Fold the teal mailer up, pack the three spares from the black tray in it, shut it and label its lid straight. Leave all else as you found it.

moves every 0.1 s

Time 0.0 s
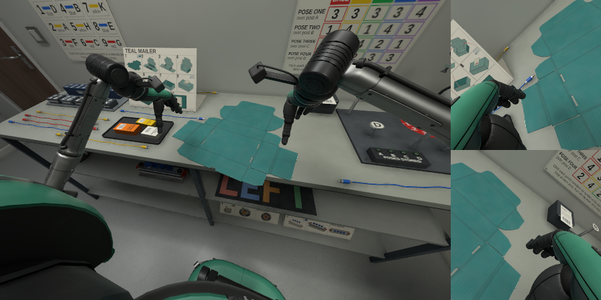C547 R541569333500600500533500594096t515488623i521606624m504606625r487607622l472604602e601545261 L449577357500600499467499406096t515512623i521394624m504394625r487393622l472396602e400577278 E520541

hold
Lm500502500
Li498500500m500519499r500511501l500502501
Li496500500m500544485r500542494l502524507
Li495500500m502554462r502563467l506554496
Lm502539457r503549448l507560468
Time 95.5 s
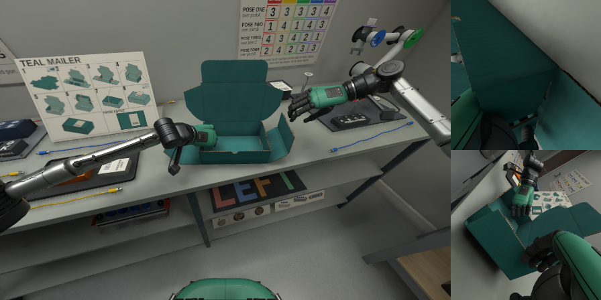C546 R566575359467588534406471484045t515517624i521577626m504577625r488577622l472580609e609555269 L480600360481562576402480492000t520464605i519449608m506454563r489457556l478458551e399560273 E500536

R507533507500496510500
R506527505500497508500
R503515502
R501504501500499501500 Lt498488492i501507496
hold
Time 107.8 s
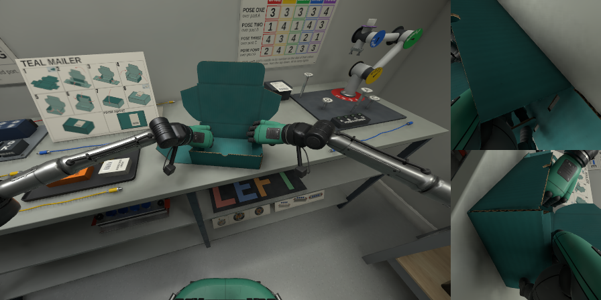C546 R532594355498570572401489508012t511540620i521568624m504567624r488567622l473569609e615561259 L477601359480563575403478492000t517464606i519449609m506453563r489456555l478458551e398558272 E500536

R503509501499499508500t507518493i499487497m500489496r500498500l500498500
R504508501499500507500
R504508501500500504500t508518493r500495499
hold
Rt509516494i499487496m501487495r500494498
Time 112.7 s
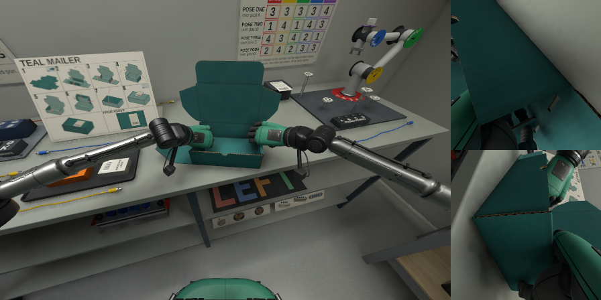C546 R532595354494570571402482509013t511536622i521564624m504564625r487568621l472571610e615561257 L477600359481562576403479492000t518464606i519450608m507453563r489457555l478458551e397558272 E500536

R495500499500501498500t500499499m500503500l500502500 L500505501504500499500
R494499499500501497500i500501500
R494499499i500498500
Rt501504499
Rt501506498i500498500
Rt502508498
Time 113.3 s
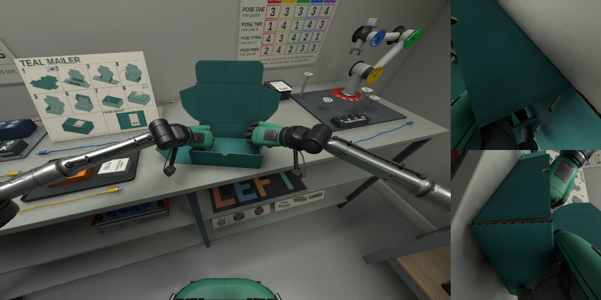C546 R530595353497570571402485510020t510530623i521564624m504567625r487569621l472572610e614563258 L477600359481562577402480492000t519464606i519450608m507453563r489457555l478458551e397558271 E500536

Rt502509498
Rt502510498
Rt502510497
Rt506499501i500502502m500498501r500497500l500497500
R499501500t506497501i500499501m500496500r500495500l500495500
R500502500t504497501i500497500m500495500l500495500
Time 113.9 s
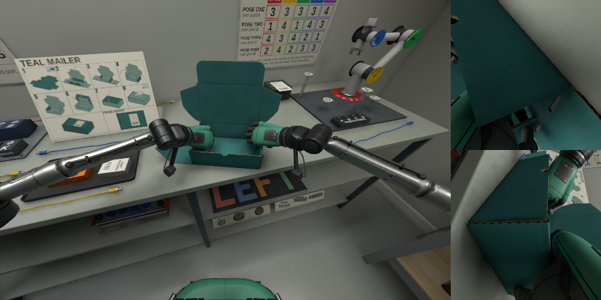C546 R530595353497570571402485510021t514528624i521563625m504564625r487565621l472568610e614563258 L477600359481561577402479492000t519464606i519450608m507453563r489457555l478458551e397559271 E500536

R503503501500499501500t502503500i500499500m500500499r500493500l500492500
R504503501t502512497i500496498m500499499r500495500 L499505500
R504503501500499502500t503521493i500492497m500497498
R503503501500500503500t504529489i499486495m500493498r500498500
R502503500500500504500t503526489l500498499
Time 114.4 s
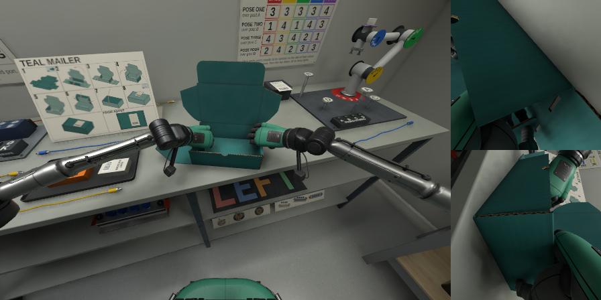C546 R532596353494570572402482509005t515537622i520556623m504559623r487561622l472563610e615562257 L477600359481561577403479492000t519464606i519450608m507453563r489457555l478458551e397559271 E500536

R502503500500500504500m500496499r501495498l501495499
Rt504524489i500489496m501495498r501493498l501495499
hold
Rr500494498
Rr500493497
L499505500502500500500
hold
Rr501494498 Lt502482489
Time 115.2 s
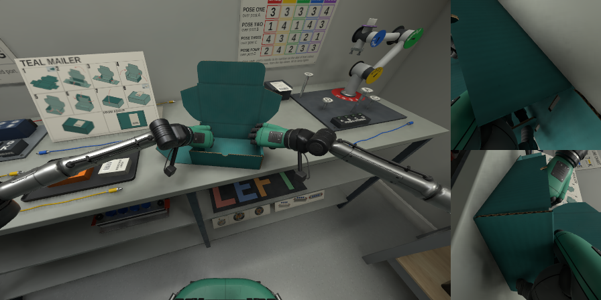C546 R532596353492569572402480508005t514538622i521556623m505559623r487561622l472564610e616562257 L477600359480561576403479492000t519464606i519450608m507453563r489457555l478458551e397559272 E500536

R501504501t505522491i499491497m500496499
R501507500t504518493i500493497m500497499r501495498
R501511500t504515495i500494498m500498500l500495499
R501515500t504513495i500495498
R501519500t504512496i500496499m500499500r500496499
R502519501t503512496i500497499r500497499l501496499
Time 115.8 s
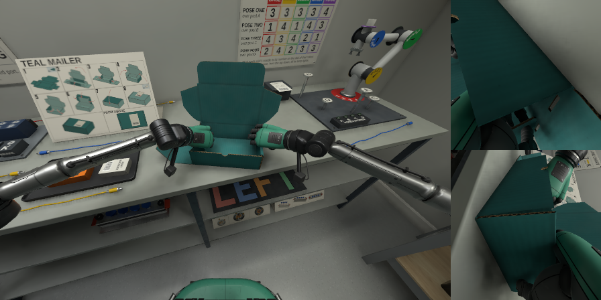C546 R532597354491569572403479509005t513537622i521556623m504559624r487560622l471564610e616562257 L477600360480561576403479492000t519464606i519450608m507453563r489457555l478458551e398559272 E500536

Rt503511497
R502518501t504510497
Ri500498499l502497499
R502517501500500498500
R501514501500499493500t504509498
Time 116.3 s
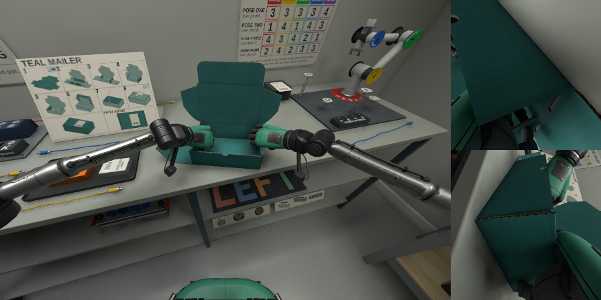C546 R532597354492570571403479509006t512537622i521556624m504559624r487561622l471564610e616562257 L477600360480561576403479492000t519464606i519450608m507453563r489457555l478458551e398559272 E500536

R500510502500499488500r501497499l501498500
R499506502500500485500
R499504502500500485500l501499500
R499507502500500490500t504509497i499495499l501498500
R500512501r500499500
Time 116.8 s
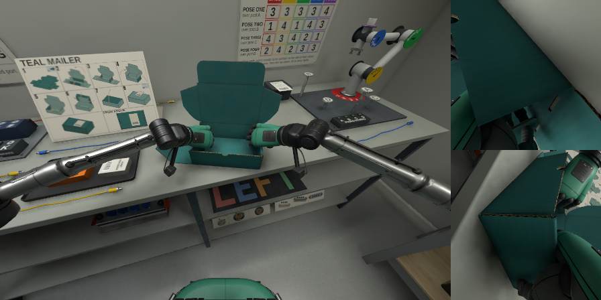C546 R532597353506571570400500509006t513538623i521558624m504559624r488559621l473562609e613562261 L477600359480561576403479492000t519464606i519450608m507453563r489457555l478458551e397559272 E500536

R501516501
R501519501l500499500e499502499
R501519501500500498500i500496499r500499500
hold
Rl500499500
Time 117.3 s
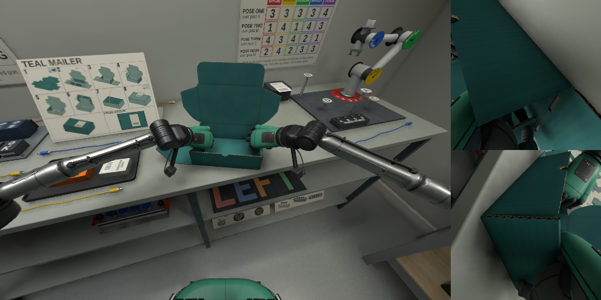C545 R532598354506572569400500509006t512537623i520557624m504558624r488558621l473560609e612562263 L477601360480561576403479492000t519464606i519450608m507453563r489457555l478458551e397559272 E500536

Rr500499500
hold
Rr500498499l500499500
R502516501t504513496i500494498m500498500 Lt501486492i502509493
R502510501t506523491i500489495m500496498r500497499l500498499 L497503502t500495498i501503498m500501500
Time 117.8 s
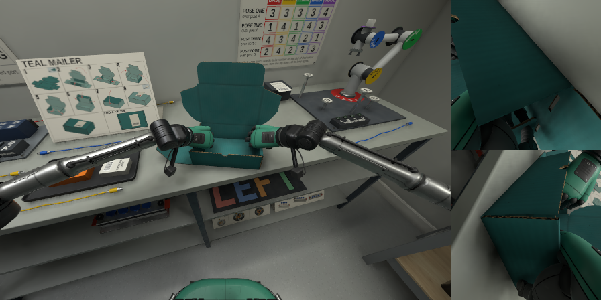C545 R532598354506573568400500509005t512537623i521557624m504558624r488557621l473558609e612562262 L477601360480561576403479492000t518464606i519450608m507453563r489457555l478458551e397559272 E500536

R502503502t506526488i500487494m500495497 L495501502t500501500i500499500m500500501
R501502502t506527488i499486494m500494497 L493498502t500501500m500500501
Ri499485494r501496499 L492495501m500499500
L495489498t500501500i500499501
Rm500493498 L500483495t500505501i499495500m500501500
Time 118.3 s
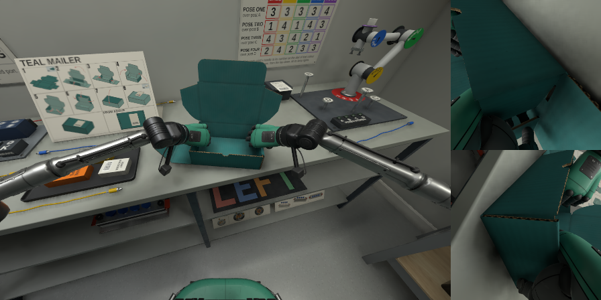C546 R532598353507572569400501508004t513539623i521557625m504558624r488557622l473557609e613561262 L475597359480560577403479491001t519467606i519448609m507453563r489457556l478458551e395557270 E500536

L503481493t499511500i498485500m500502504r500502503l501502503
L503483493t498513500i497482499m500501505r500502506l501502506
L502490495i498485499m500500506r500501504l501502505
Lm500501505r500500502l500500502
L500500500t499500500m500501504r500500502l500500502
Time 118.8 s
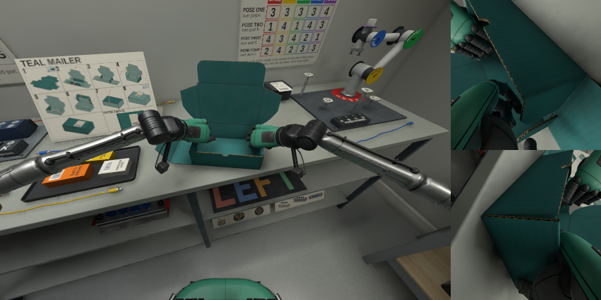C546 R532598353507572569400502509004t513538623i522557625m504557625r488557622l473557609e613562262 L476591356481560578403479491024t517480606i517427607m507455571r490459561l478461556e394555269 E500536

Lt500499500m500502504
Li500500501r500501503
Lt501501504i500497506m499501505r500500503
Lt501510513i500487515m499497520r500502515l501502505
Lt500521517i501475516m498477542r499491540l501501526
